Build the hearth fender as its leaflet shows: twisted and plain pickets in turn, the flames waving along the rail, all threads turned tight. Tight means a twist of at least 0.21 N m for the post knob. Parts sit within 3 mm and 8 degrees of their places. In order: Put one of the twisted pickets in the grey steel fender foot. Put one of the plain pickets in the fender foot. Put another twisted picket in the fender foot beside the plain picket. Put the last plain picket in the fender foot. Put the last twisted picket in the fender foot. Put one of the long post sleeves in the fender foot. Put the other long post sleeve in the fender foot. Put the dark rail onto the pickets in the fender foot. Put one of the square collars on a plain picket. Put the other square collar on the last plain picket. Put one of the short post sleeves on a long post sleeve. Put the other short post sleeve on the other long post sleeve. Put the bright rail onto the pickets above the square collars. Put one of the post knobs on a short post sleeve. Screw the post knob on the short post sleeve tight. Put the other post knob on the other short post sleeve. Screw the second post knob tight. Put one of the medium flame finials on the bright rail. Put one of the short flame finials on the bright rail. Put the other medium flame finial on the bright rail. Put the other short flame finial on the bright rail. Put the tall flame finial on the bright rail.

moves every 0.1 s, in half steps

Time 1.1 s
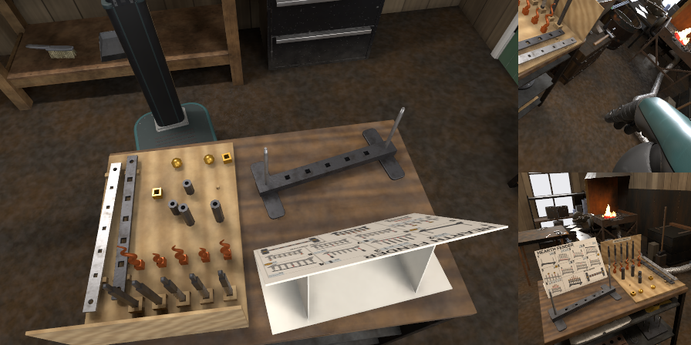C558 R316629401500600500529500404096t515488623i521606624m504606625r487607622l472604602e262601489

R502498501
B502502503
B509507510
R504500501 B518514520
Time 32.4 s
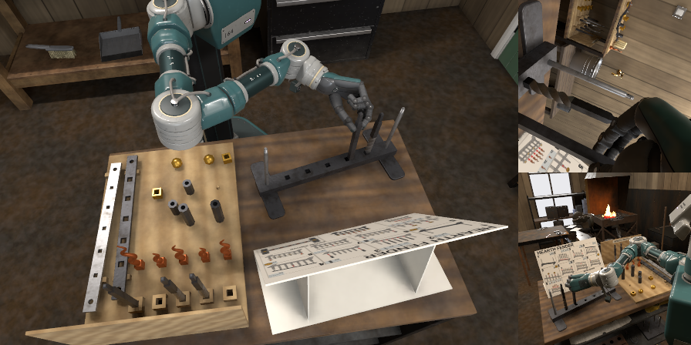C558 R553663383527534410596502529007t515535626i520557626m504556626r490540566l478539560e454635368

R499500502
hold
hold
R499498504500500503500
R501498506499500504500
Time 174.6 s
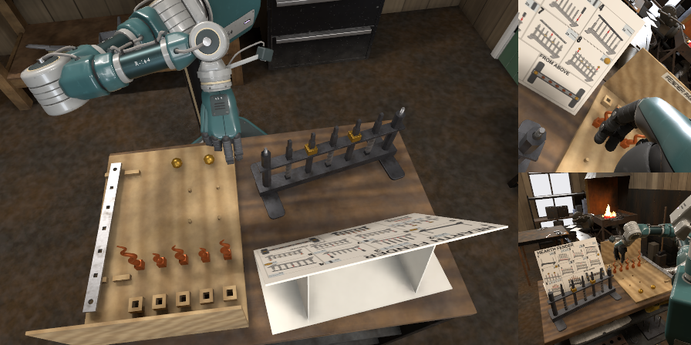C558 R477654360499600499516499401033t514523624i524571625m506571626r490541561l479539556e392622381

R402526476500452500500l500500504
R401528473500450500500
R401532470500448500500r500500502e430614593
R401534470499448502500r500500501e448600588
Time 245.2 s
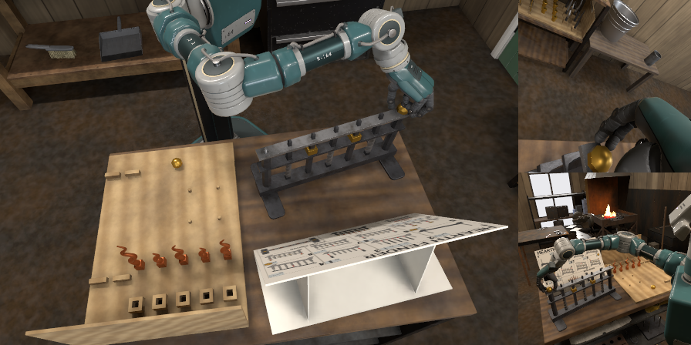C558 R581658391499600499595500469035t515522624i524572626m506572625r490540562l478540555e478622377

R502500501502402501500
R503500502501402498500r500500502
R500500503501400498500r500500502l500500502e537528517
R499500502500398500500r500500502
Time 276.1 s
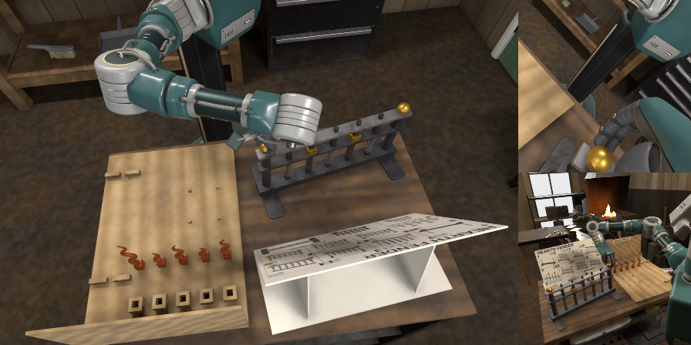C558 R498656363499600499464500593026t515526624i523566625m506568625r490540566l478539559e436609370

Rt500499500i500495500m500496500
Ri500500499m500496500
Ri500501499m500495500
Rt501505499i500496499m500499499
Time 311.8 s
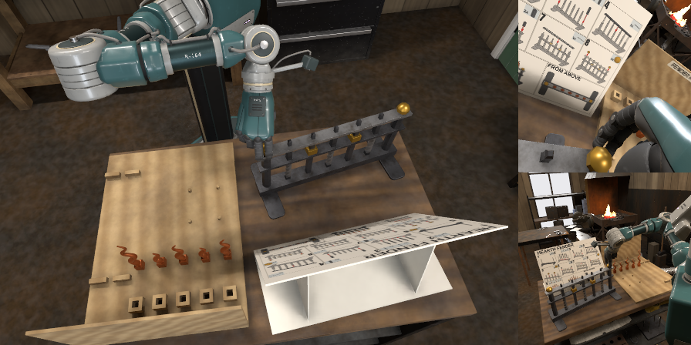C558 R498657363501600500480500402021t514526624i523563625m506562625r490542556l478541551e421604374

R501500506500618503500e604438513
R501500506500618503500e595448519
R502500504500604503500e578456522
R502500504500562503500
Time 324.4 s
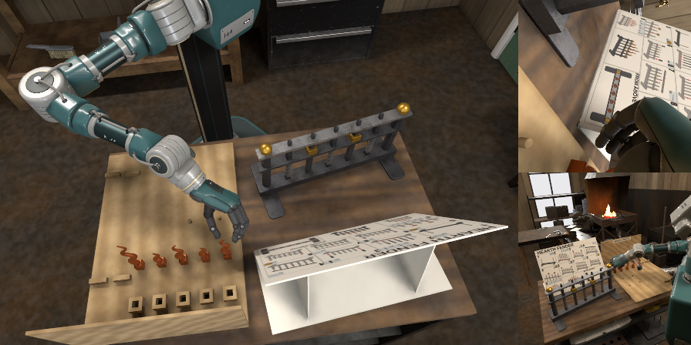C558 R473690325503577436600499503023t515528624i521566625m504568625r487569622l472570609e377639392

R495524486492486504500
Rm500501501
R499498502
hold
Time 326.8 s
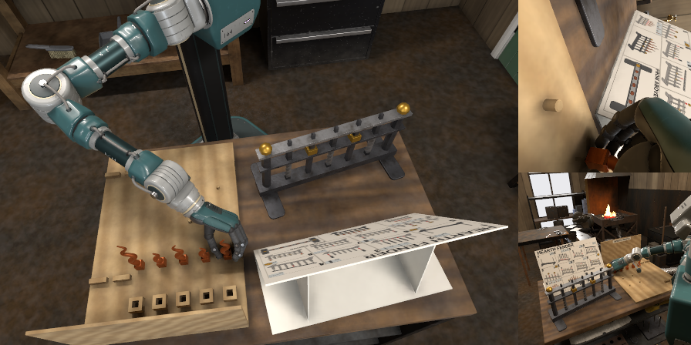C558 R473698318507575434599501511020t515529624i521565625m504564626r487565622l472567609e381637389

Rt500504500i500495500m500494500r500494500l500495500
Rt500504500i500495500m500494500r500494500l500495500
Rt500499500i500494500m500500499r500494500l500495500
Rt500502500i500498500m500498499r500495499l500494500
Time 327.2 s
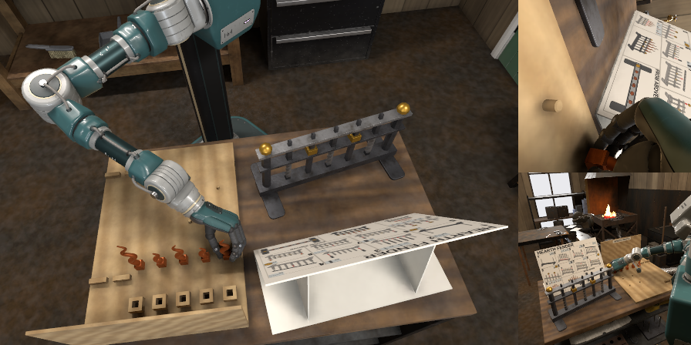C558 R473698318507575434599501511015t515531625i521561626m504561626r487558622l472561609e381637389

Rt501509497i500496498m500496498
Rt501517495i500493497m500494498
Rt502520493i500490496m500494498r500499500
R502488504
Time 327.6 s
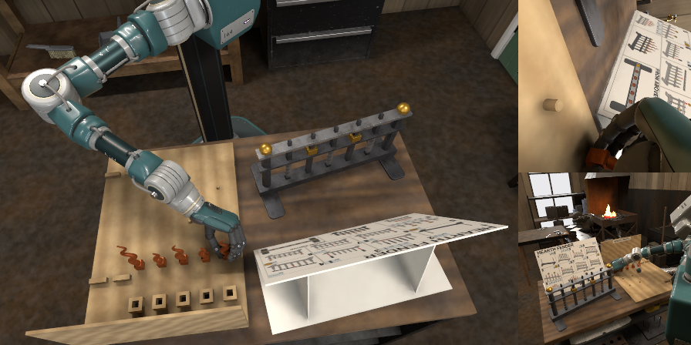C558 R473698317507575434599501511013t515533624i521561625m504560626r487555621l472557609e381637389

R502466504m500493498
R511440513t500512497i500492498m500494498
R522422528
R534416545t500514496i499491497
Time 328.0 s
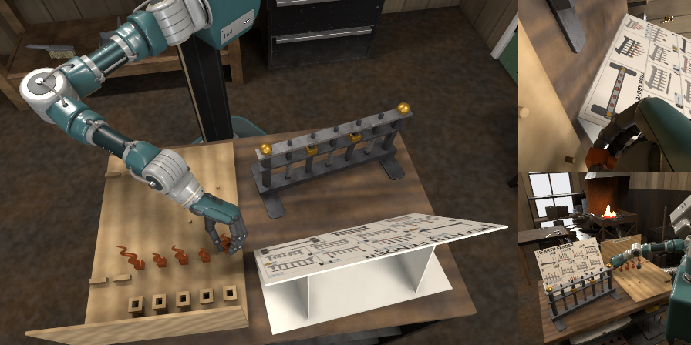C558 R475688320507575434599501511013t515532624i522561626m504560626r487554621l472557609e380637390

R545420557t501516495i499490497m501493497
R555424564t501518493i499490496
R558430569
R562432572500496500500
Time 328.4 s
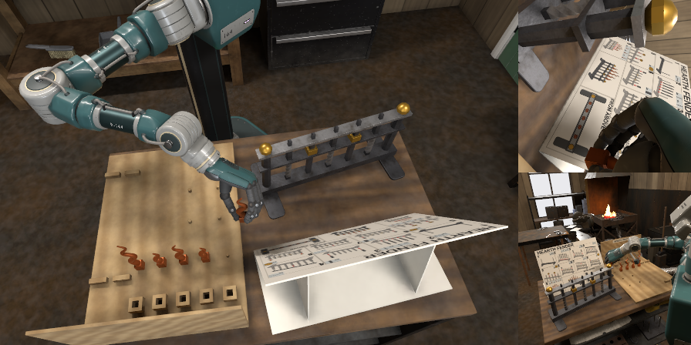C558 R486672332507575434599501511013t515533624i521561625m504560626r487554621l472557609e382635388

R562436572500492500500t501518494
R562438572500482500500
R562442575500470500500
R564444576500472500500
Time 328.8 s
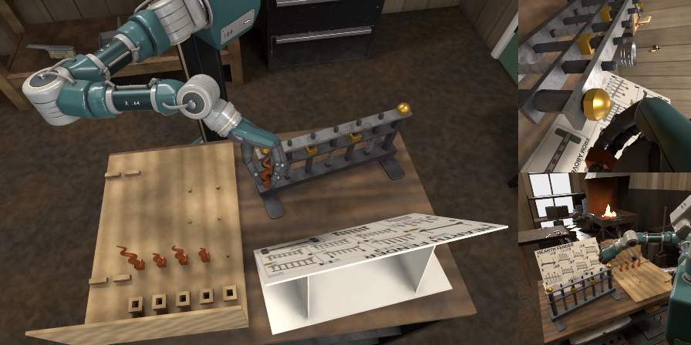C558 R500659347515575435597501524013t515533624i521561625m504560626r487554621l472557609e389630382

R568448576500484500500
R573456577e564450470
R573464580
R568476576
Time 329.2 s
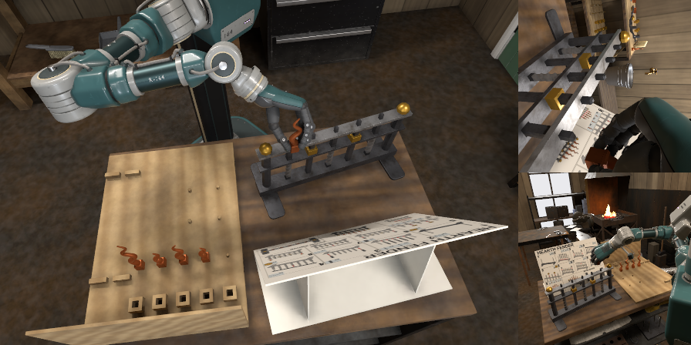C558 R515650363519575436595501530013t515533624i521561625m504560626r487554621l472557609e403620376

R561492569
R545508550
R525520530
R508520516
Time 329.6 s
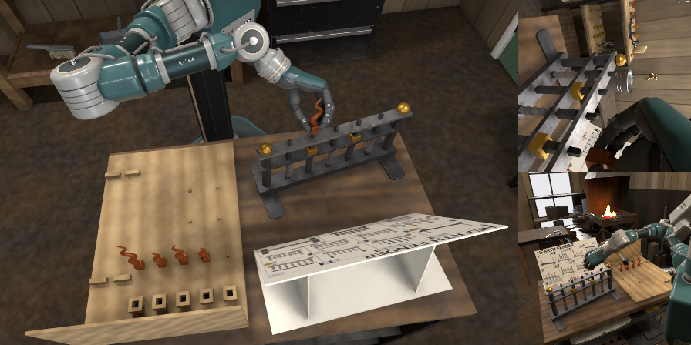C558 R525651373519575436595501530013t515533624i521561625m504560626r487554621l472557609e415615372

R503510507
hold
hold
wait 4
R499498502
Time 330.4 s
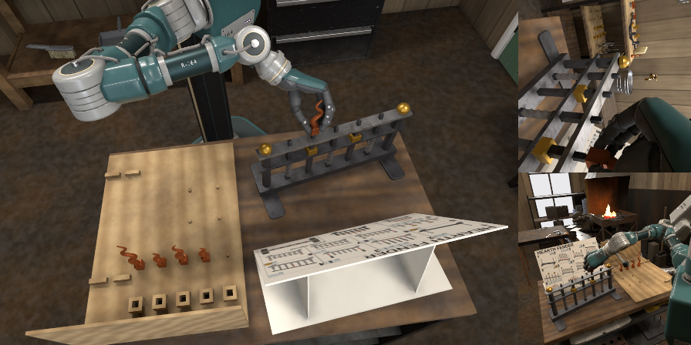C558 R526652374520575436595501530013t515533624i521561625m504560626r487554621l472557609e415615372

hold
hold
hold
R496502505496492499500
R495502506491484496500
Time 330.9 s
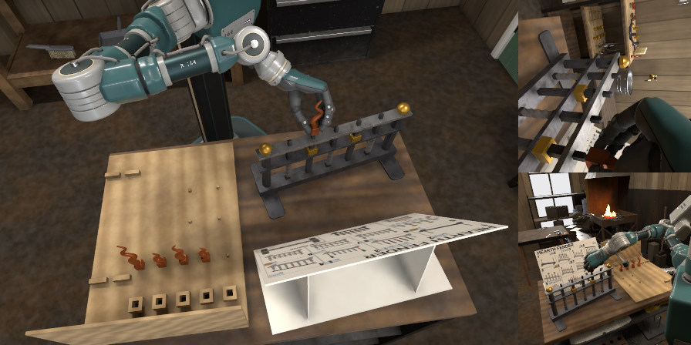C558 R525652374521574436595501532013t515533624i521561625m504560626r487554621l472557609e414616372

R496502505492486497500
R498504503
R500510503e496500502
R500514503e496498502
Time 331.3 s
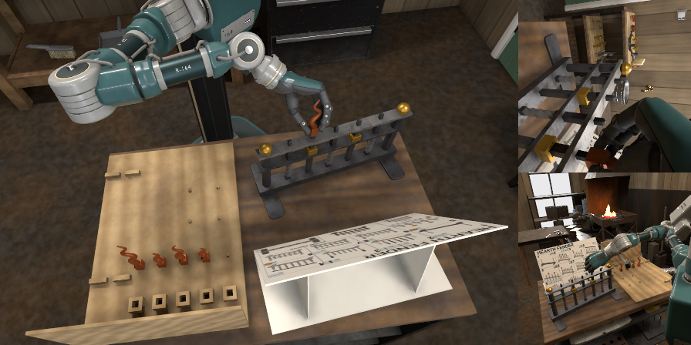C558 R525654374526572435592501538013t515533624i521561625m504560626r487554621l472557609e412617373

R500510503e497502500
hold
Rt500517494m500492496
hold
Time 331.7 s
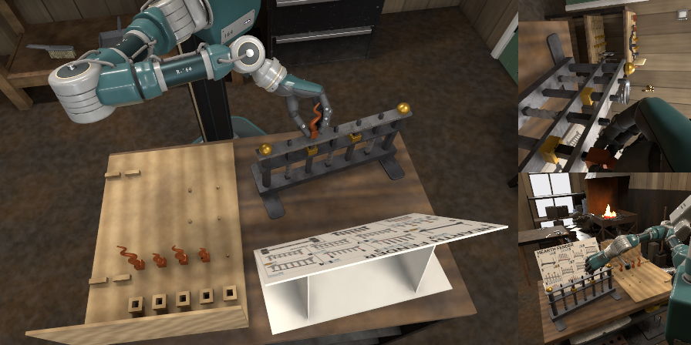C558 R525655374526572435592501538013t515533624i521561625m504560626r487554621l472557609e412617373

hold
hold
hold
R500506503503500502500
R500514503505498504500
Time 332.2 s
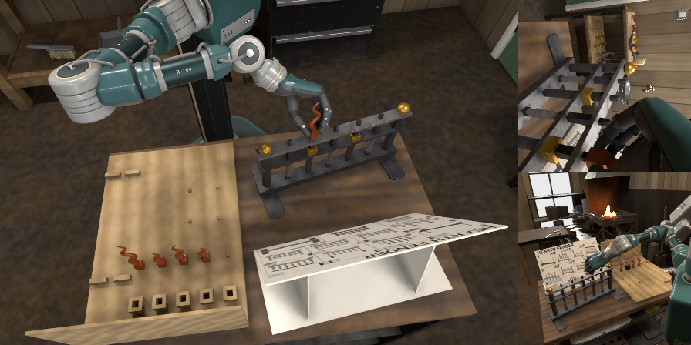C558 R525656374526572436592501538013t515533624i521561625m504560626r487554621l472557609e412617373

R500512503
hold
R499500504
hold
Rt500513496i500492498m500495498
R499498504t500505499i500497499m500498499
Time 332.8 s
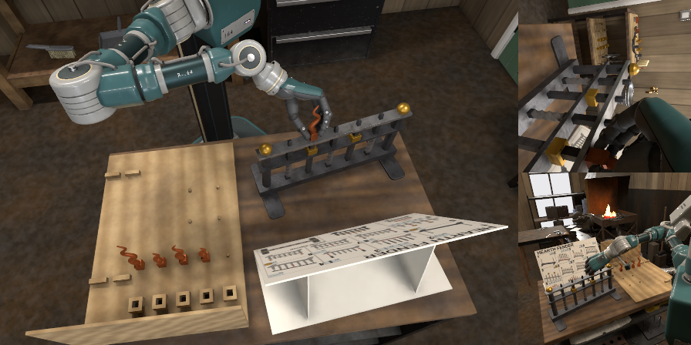C558 R525657374526573437592501539013t515532624i521561625m504560626r487554621l472557609e412618372

R499494509t500499500i500501500m500501500r500501500l500501500
R494478523t500499500i500501500m500501500r500502500l500502500
R486458537t500498500i500502500m500502500r500503500l500503500
R476438554500500503500t500498500i500502500m500503500r500503500l500503500
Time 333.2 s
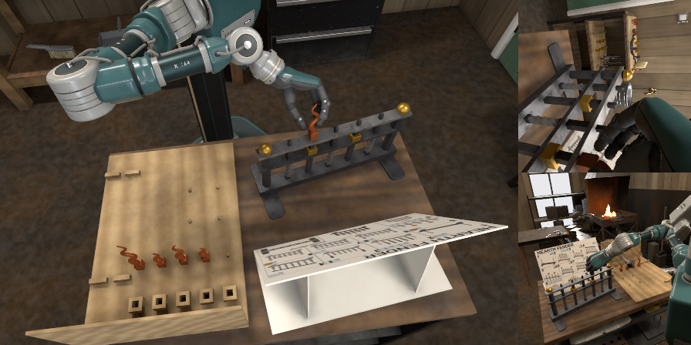C558 R523652379525574437592501539017t515530624i521563625m504562626r487557622l472559609e412616373

R469428564503500507500t500495500i500506500m500507500r500507500l500504500
R461432561504500508500i500504500r500510499l499511500
R455446549505500511500i500503500r500510500l500508500e479474515
R447468526506500512500l501507500e467492515
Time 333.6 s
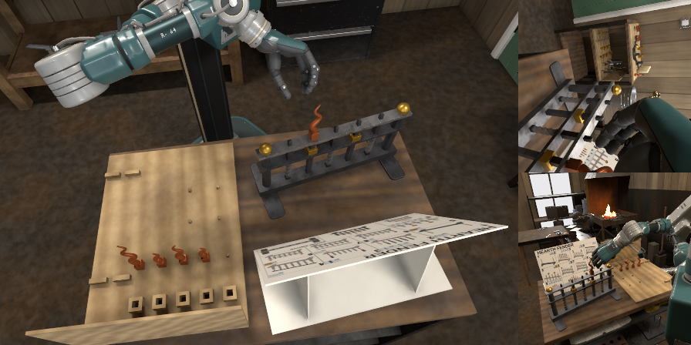C558 R514639390521577439592506539026t515526624i521567625m504568626r487567621l471568609e409610375

R442488502508500513500e454514516
R433512474508500516500
R428528453510500520500l500501500
R427540437512502521500
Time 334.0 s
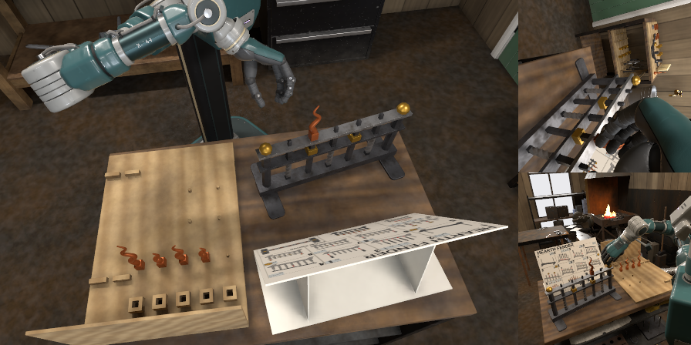C558 R499642383512583445591514540027t515526624i521567625m504568626r487568621l472570609e398617379

R430544430510502520500
R434548427507506515500
R438550425506510509500
R439552424500512503500
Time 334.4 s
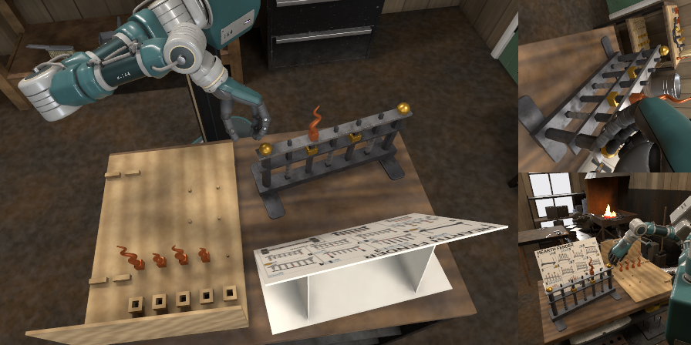C558 R485653367502587450591519536027t515526624i521567625m504568626r487568621l472570609e387628384

R440554422497512498500
R442554423493512490500
R445556423491514486500
R447560422487514483500e452552556
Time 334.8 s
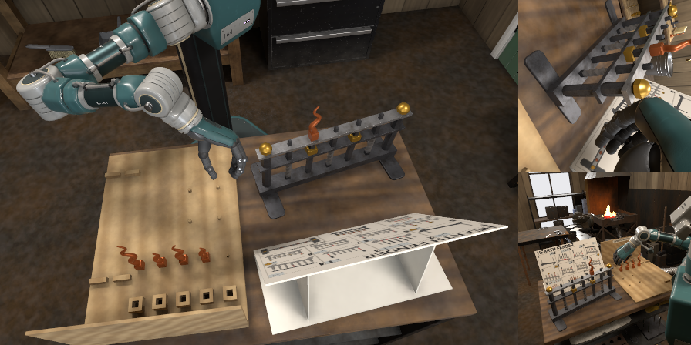C558 R472666350503584446595514527027t515526624i521567625m504568626r487568621l472570609e376638394

R452562423484514481500e457552556
R456564424482514480500
R459570423486514482500
R468572425488512486500
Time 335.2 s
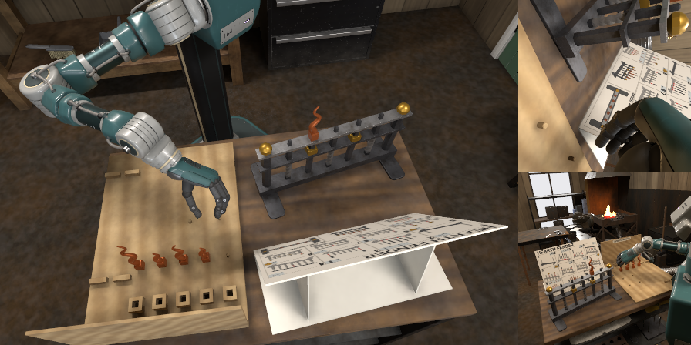C558 R463680333507577437599504516027t515526624i521567625m504568626r487568621l472570609e369646403

R474574430490510490500
R485564442495508494500
R495550459497506498500e513498482
R500526480498504499500e508500489
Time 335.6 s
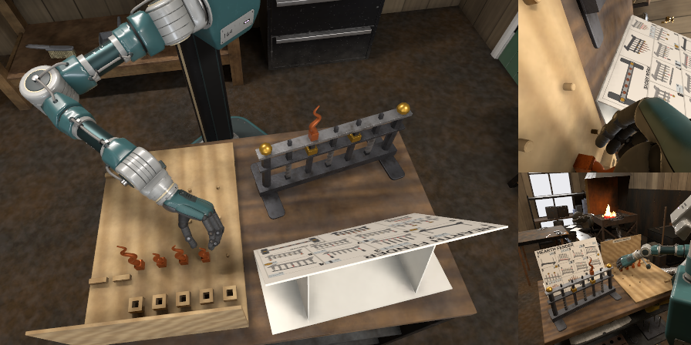C558 R459693322506575434599501511027t515526624i521567625m504568626r487568621l472570609e370645402

hold
R500498503
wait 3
R502498504
hold
